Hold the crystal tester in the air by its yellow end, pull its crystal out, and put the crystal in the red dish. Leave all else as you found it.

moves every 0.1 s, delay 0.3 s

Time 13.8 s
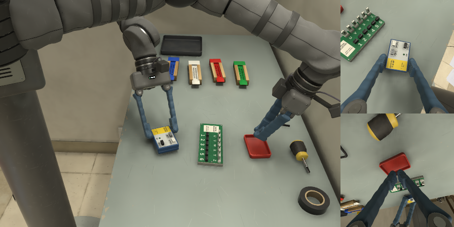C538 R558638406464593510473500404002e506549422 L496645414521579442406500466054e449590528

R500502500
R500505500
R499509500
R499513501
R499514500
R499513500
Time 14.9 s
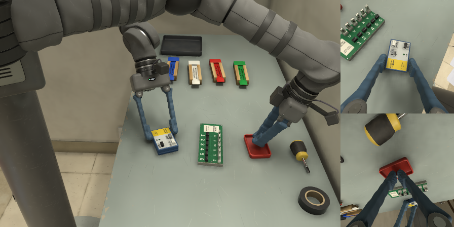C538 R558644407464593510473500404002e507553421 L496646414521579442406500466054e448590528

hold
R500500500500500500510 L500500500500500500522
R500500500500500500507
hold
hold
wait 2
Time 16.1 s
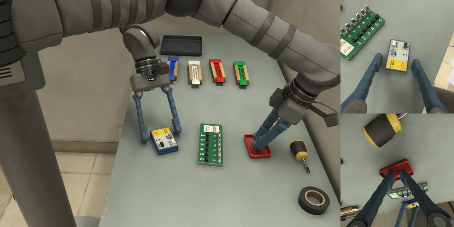C538 R558645407464593510473500404013e507553421 L496646414521579442406500466076e449590528

R507463498 L493460518
R508455498500500500537 L491455521
R510450497 L491453524
R509453497 L491457522
R507462498 L493466518
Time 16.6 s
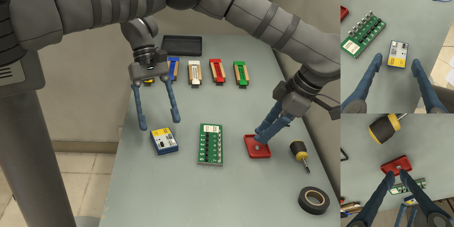C538 R559636406464593510473500404013e507546421 L495636419522579442406500465076e448583534

R507472498 L495478512
R507481498 L498487506
hold
hold
hold
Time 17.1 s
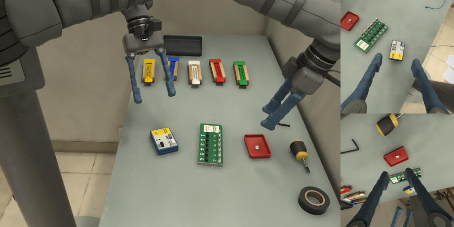C538 R561622406464593511472501404050e507539420 L492621426522579442406500465076e446575540

hold
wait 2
R503494497
R499494498
R492495499
R484497501
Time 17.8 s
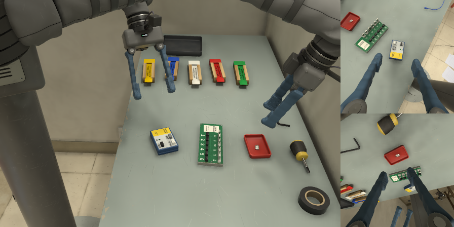C538 R561621406465593511472501404050e507539420 L492621426521579442406500466076e446575541

R477500502
R475501503
R478501502
R483501501
R490500501
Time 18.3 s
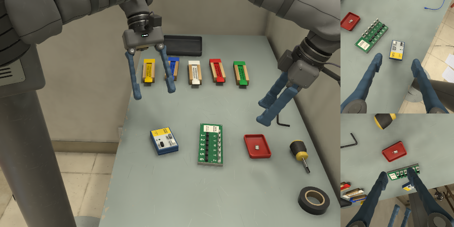C538 R556620406465593510473500404050e503536425 L492621426521579442406500466076e446575541

hold
hold
R499500500
hold
hold
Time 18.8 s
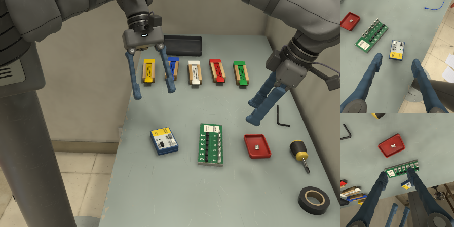C538 R551620406465593510473500404050e500535428 L492621426521579442406500466076e446575541

hold
hold
hold
hold
hold
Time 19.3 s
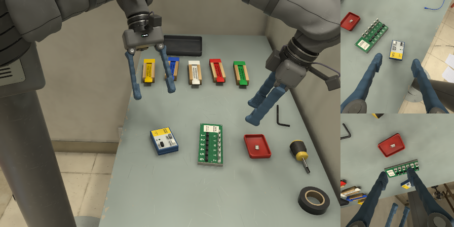C538 R551620406464593510473500404050e500535428 L492621426521579442406500466076e446575541

hold
hold
hold
hold
hold
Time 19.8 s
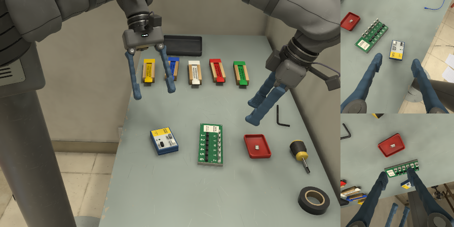C538 R551620406464593510473500404050e500535428 L492621426521579442406500466076e446575541

done
